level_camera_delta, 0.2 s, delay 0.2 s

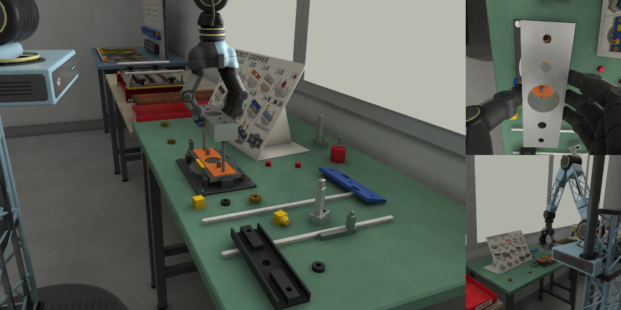R -46 258 943, 1 100 0, 93 -1 36, 52, tips 0 -38 175, 30 37 178, 0 37 178, -30 37 178. Base. Camera 423, 0 36 93, 100 -1 0

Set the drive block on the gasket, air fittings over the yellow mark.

R499508500500500500485t500524492i500486497m500485497r500485497 B500500500
